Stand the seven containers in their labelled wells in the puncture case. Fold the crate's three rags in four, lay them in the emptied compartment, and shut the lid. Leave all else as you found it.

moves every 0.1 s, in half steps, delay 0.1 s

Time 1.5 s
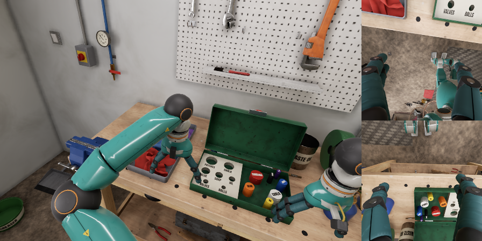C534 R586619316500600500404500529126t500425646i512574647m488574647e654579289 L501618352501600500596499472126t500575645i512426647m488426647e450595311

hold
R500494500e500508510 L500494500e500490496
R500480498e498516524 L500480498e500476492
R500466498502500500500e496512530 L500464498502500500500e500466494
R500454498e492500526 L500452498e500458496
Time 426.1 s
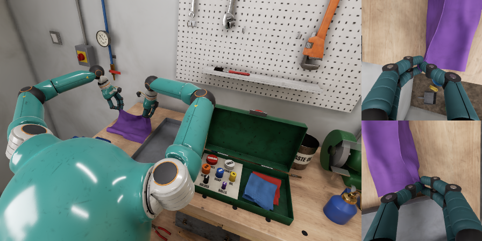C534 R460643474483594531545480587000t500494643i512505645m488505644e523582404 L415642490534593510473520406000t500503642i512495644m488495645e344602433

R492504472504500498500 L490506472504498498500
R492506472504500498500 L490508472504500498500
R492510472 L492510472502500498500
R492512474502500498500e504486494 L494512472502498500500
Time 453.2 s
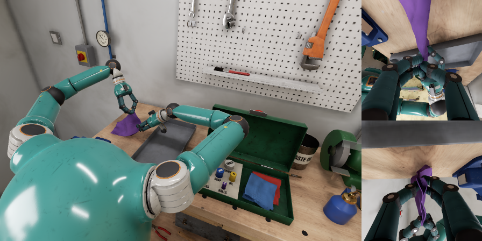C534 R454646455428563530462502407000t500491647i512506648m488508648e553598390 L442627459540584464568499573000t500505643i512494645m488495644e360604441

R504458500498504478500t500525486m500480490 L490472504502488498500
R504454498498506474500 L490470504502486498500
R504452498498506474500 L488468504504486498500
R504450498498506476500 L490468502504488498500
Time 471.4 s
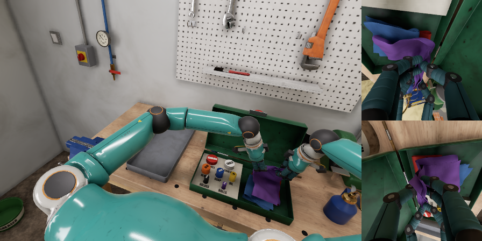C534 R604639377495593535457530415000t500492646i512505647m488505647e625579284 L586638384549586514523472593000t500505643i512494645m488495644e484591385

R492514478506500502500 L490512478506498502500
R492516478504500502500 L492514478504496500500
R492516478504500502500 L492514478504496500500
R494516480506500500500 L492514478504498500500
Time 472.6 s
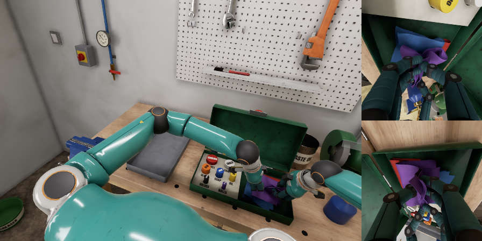C534 R599650365492590544457537417000t500492646i512505647m488505647e624583268 L581647371547585524517465592000t500505643i512494645m488495645e485591384

R496514492502498500500 L496512488502498502500
R498510494 L498508492
R500504496 L498504496
R500502498
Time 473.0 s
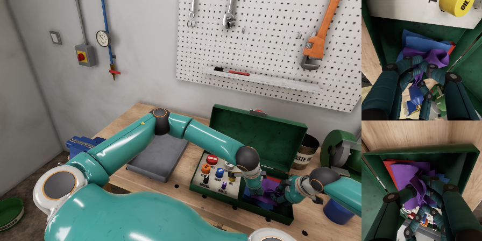C534 R598653362492589544458537417000t500492646i512505647m488505647e624583267 L580650369546585525516464592000t500505643i512494645m488495645e486592384

hold
hold
hold
R500500502496498502500t500522488i500483491m500485492 L498500502498500500500t500487493i500511495m500510496
R502500502494498502500t500513493i500491495m500492496 L498502504494502502500t500496498i500504498m500503499
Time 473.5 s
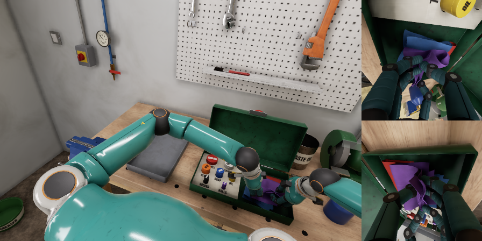C534 R598654362492589544458537417000t500492646i512505647m488505647e624583267 L580650368546585525516464592000t500505643i512494645m488495645e486592384

R502500502494498502500t500495498i500507498m500507499 L498502504494502502500t500512502i500489501m500488502
R502500502494498502500t500486499i500515499m500516500 L498500504494502502500t500517502i500485501m500485502
Rt500483500i500517500m500517500 Lt500518502i500485501m500484501
R500500500t500488501i500512501m500512501 Lt500509501i500492501m500492501
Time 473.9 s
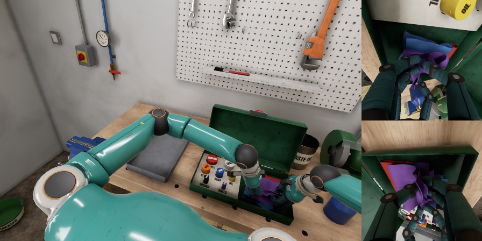C534 R598654363489591540459533415005t500488645i512511646m488511646e624583269 L580650369545587521518469593010t500514645i512487646m488487646e485593385

Rt500496500i500504500m500504500 L500500498t500502500m500497500
hold
Rt500501500
hold
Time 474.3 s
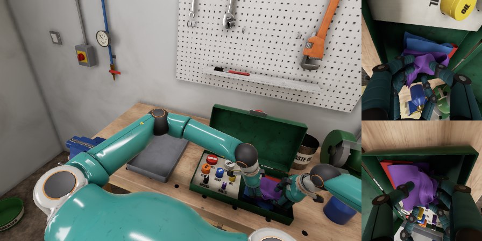C534 R598654363489591540459532415027t500477645i512521646m488521647e624583269 L580650369545587520518469593026t500522645i512479647m488479646e485593385

hold
R500500498498500502500 L500500500498502500500
R500498496494500502500 L498500498494502502500
R500498494488498502500 L496498496490504506500
R498496492484498504500 L496496494486508508500
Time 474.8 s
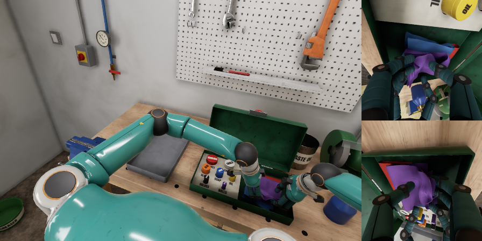C534 R598654362488592537459529414026t500478646i512521646m488521647e624583269 L579650369544588517520472594026t500522645i512479647m488479646e484593385

R496494490480498508500 L496496492482510508500
R494492486478496508500 L494494488480512510500
R494488480478496508500 L492492484480512510500
R494484478482498506500 L490488484484510510500
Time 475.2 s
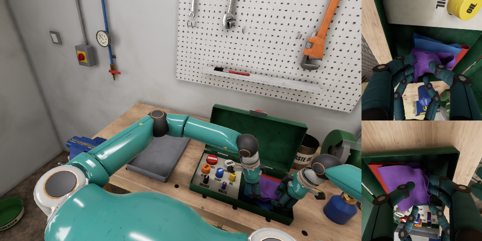C534 R597652359482596522460513409026t500478646i512521646m488521647e625582274 L578649366538592501529487595026t500522645i512479647m488479646e484595386

R496478484490500502500 L490482488492506508500
R498474488494502500500 L492478490498504506500
R498472490 L494476494502502506500
R500470492500502498500 L494476498
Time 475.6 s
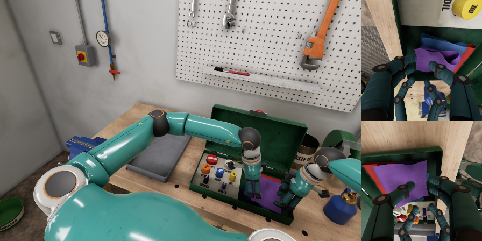C534 R596647355480597515459506409026t500478646i512521646m488521647e625582274 L576645363533594494534494594026t500522645i512479647m488479646e484594385

R500470496500502498500 L494474500502500504500
R500472498500502498500 L492476502502500504500
R502470500 L490474504504500504500
R502472502502500498500 L488472508506500502500
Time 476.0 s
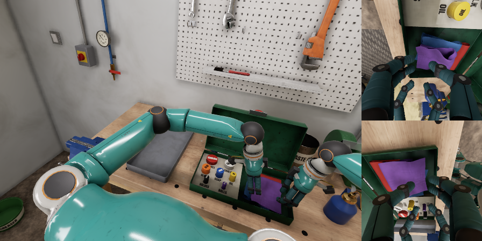C534 R596640354482597515458507409026t500478646i512521646m488521647e625581272 L574640363530595496535493594026t500522645i512479647m488479646e485591384

R504472504504500498500 L488472510504500502500
R504472504504502498500 L488474512504498502500
R504472504502502498500 L488474510504498502500
R502472504502500498500 L488474508504500502500
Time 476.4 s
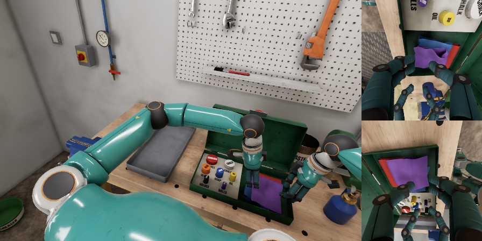C534 R597634355484597518458509410026t500478646i512521646m488521647e624581271 L571634365528596499534490593026t500522645i512479647m488479646e483586384

R502472504502500498500 L488474510506500502500
R504474504504500498500 L490476510506498502500
R504480502 L492482508
R502484502502502498500 L494486506502500502500
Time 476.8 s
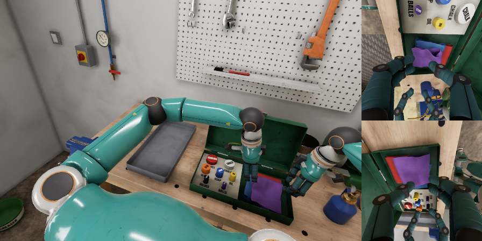C534 R597628355485597520458512410026t500478646i512521646m488521647e624580272 L569628367527596503534488593026t500522645i512479647m488479646e482582384

R500490502 L496490504
R500494502 L498494502
hold
hold
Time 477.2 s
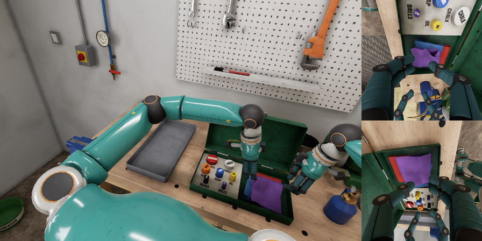C534 R598626356486597521457513410026t500478646i512521646m488521647e624580272 L568626368527596504534487593026t500522645i512479647m488479646e481581384

R500496500 L494498502
R498492502 L488496504
R494484508500498498500 L478494508
R492476512t500501500 L466492512
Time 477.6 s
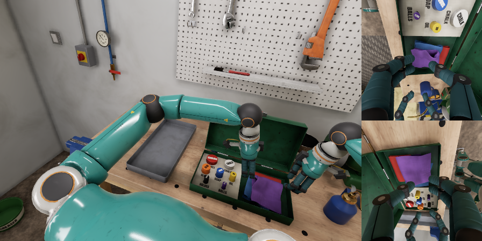C534 R597625356486597520458513410026t500478646i512521646m488521647e624580272 L566626369527596504534487593026t500522645i512479647m488479646e480580385

R490468516498500496500m500499500 L454488516500502502500
R490462516498500496500 L446486520
R488458518498498496500 L440484522500502500500
R488456520498500496500t500501500 L438484522500502500500
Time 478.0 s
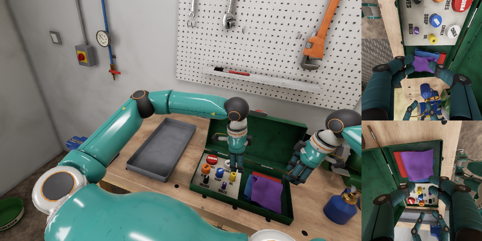C534 R595617359488597520459513410025t500479645i512521646m488521647e624578277 L555623373526596504535487593026t500522645i512479647m488479646e471579390

R486456520500500496500t500501500i500499500 L438484522
R486456522500498496500t500499500 L438482522500502502500
R486458528498498496500t500499500 L438484520502504502500
R486462534498500494500t500501500i500501500 L440488518
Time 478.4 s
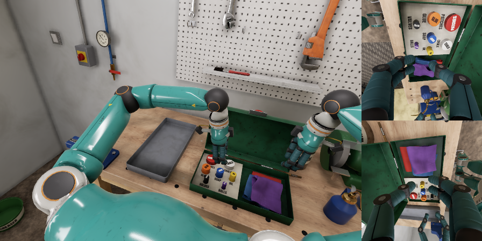C534 R592607364491598519460514409024t500479645i512520646m488520647e624574286 L541619378526596504537486592026t500522645i512479647m488479646e458578395

R484462546498500494500t500501500i500499500m500499500 L442492518500502500500
R482464554498498494500e478470564 L444494516502504502500
R482468558498498494500 L446494514502504502500
R482468558498500494500i500501500 L446494512
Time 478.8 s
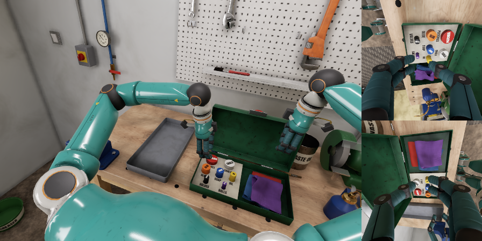C534 R589599375495599516461513409023t500480645i512520646m488520647e620569299 L529618381526596505539485591026t500522645i512479647m488479646e445578397

R482468558498500496500i500500501 L446494514502504502500
R482468558500500496500 L446494516
R482468558500500494500i500499500 L446494514502504502500
R482470560498498494500t500501500 L444494514502504500500
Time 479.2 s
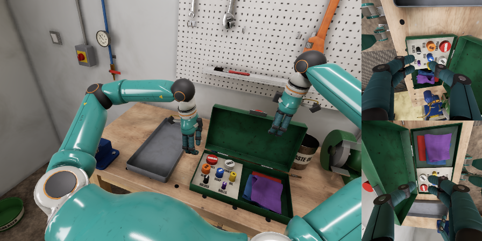C534 R585592387499599515462513409023t500480645i512520647m488520647e614564313 L517616385525597506541484590026t500522645i512479647m488479646e433579398

R488478562498498494500m500499500e454480558 L440494514502504500500
R494488564496500496500e454488556 L438496514504506502500
R500496566496500498500i500499500e452494560 L436496514504508504500
R504504566496500500500i500499500 L434498516504508504500
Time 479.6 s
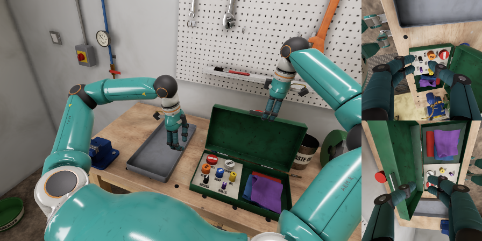C534 R583587401502599512463512408022t500480645i512519646m488519646e604560327 L503615388525596507545482587026t500522645i512479647m488479646e420579396

R506506566496500500500 L434500516504508504500
R506504566494500498500 L434498514504508504500
R504510560 L436498512504508504500
R506516550498500498500 L438498510504508504500
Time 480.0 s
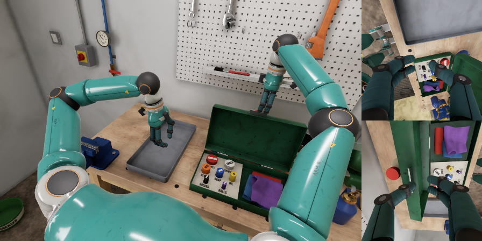C534 R584589415502600508463508407021t500480645i512518646m488519646e591561341 L488615391523597509551480584026t500522645i512479647m488479646e406581392

R508518536498500500500 L448500508502508504500
R506518524 L460500506502506502500
R504514516 L474500504502504502500
R504506510 L484500502
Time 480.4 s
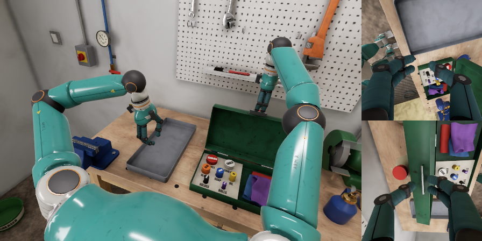C534 R585593423502600506463506407021t500480645i512518646m488519646e580565350 L478615393522597510556479580026t500522645i512479647m488479646e395582387

R502502504
hold
hold
R500500500498500500500 L500500500
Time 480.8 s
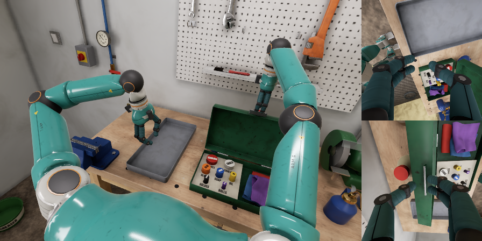C534 R585593423502600507463507407021t500480645i512518646m488519646e578566352 L476615393521597510556480580026t500522645i512479647m488479646e393582386

R500502500496500500500t500504499i500497499m500497499
R498506500496500500500t500501500i500501500m500501500
R498508500494500502500t500504498i500497499m500497499
R498508498494500504500t500500501i500500501m500499501
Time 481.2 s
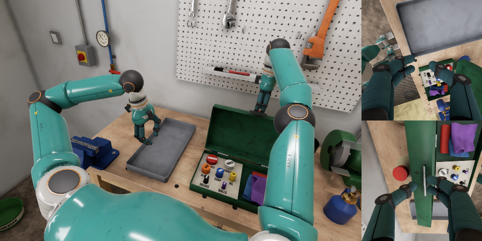C534 R585594423502600504463504407018t500482645i512518646m488518646e576566353 L476615393521597510556480580026t500522645i512479647m488479646e393582386

R496510498494500502500t500503500i500498500m500498500
R498510496494500502500t500500501i500499501
R498510498t500504499i500496499m500496499
R500508500t500499500i500501500m500501500
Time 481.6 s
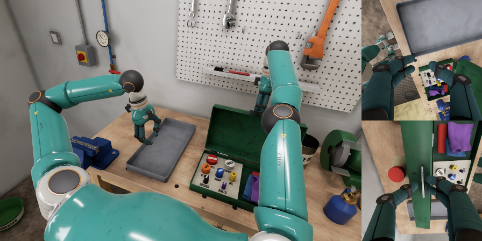C534 R584596423500600500463499407015t500484645i512516647m488516646e569568357 L476615393521597510556480580026t500522645i512479647m488479646e393582386

R500508500t500499500i500499500m500499500
R500508498
hold
hold
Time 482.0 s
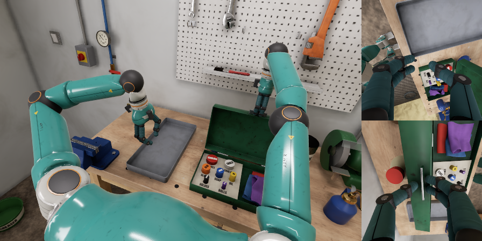C534 R585598422500600499464499407014t500484645i512515646m488515646e574569355 L476615393521597510556480580026t500522645i512479647m488479646e393582386

Ri500501500
hold
Rt500503500i500497500m500497500
Rt500502500i500499500m500499500
Rt500502500i500498500m500499500
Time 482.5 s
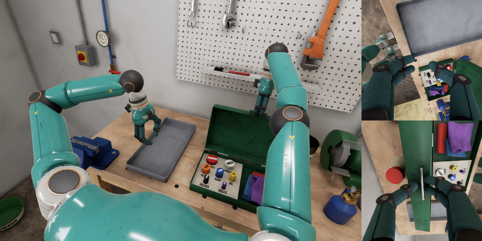C534 R584598423500600499463499407011t500485645i512514646m488514646e574569355 L476615393521597510556480580026t500522645i512479647m488479646e393582386

Rt500502499i500498499m500499499
hold
Rt500500501i500501500m500501500
Rt500501500i500499500m500499500
hold
Rt500502499m500499500
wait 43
R498500500
R498500498
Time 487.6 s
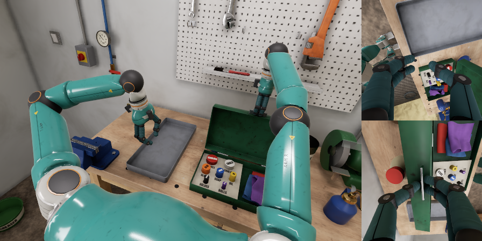C534 R584598423500600499463499407006t500488644i512512646m488512646e574569355 L476615393521597510556480580026t500522645i512479647m488479646e393582386

R498498494502500500500
R498498492
R498498490504500498500t500499501i500500501m500500501
R496498490t500501500i500499500
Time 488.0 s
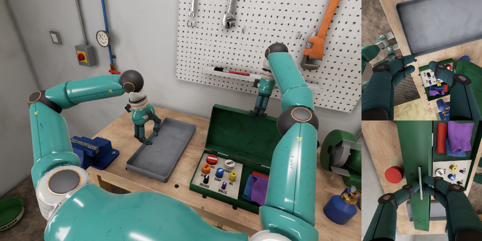C534 R584597422500600500463500407006t500488644i512511646m488512646e579568353 L476615393521597510556480580026t500522645i512479647m488479646e393582386

R496496488502500500500
R494498488502500500500t500503499m500499499
R496498488504500498500e524488482
R496498490i500499500e518490480
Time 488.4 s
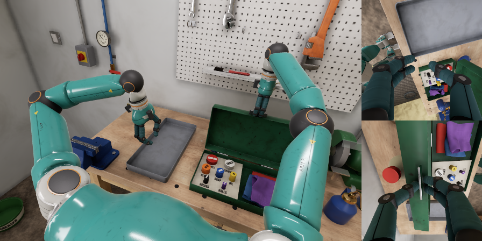C534 R583597419501600503463503407007t500488645i512511646m488512646e585567348 L476615393521597510556480580026t500522645i512479647m488479646e393582386

R496496488504500500500
R496498490504500500500
R496498490
R494498488502500498500
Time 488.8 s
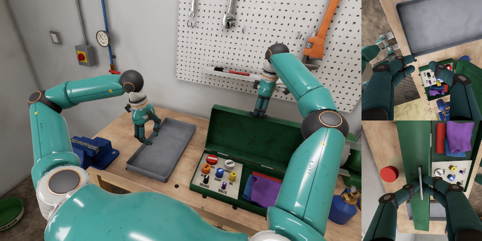C534 R582597417502600505463506407005t500489645i512510646m488511645e590565344 L476615393521597510556480580026t500522645i512479647m488479646e393582386

R494498488504500498500t500498501i500502501m500500501
R496498488
R496498490502500500500t500498501
R496498490504500500500
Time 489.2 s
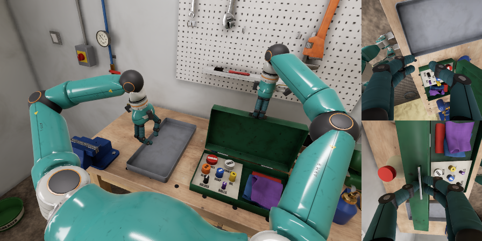C534 R581596415503600508464508407007t500487645i512511647m488511646e593564341 L476615393521597510556480580026t500522645i512479647m488479646e393582386

R496500488504500498500
R496500488504500498500t500501500
R496500490
R494498490504500500500t500502500
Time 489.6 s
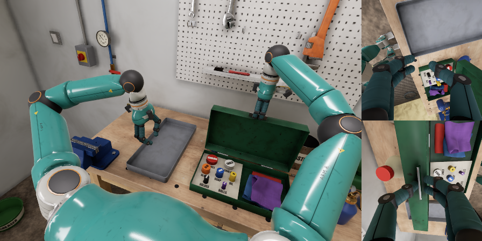C534 R580596412504599510463511408008t500486646i512512647m488511646e596564338 L476615393521597510556480580026t500522645i512479647m488479646e393582386

R494498488
R496500488504500498500
R496500488t500502499
R496500488504500498500
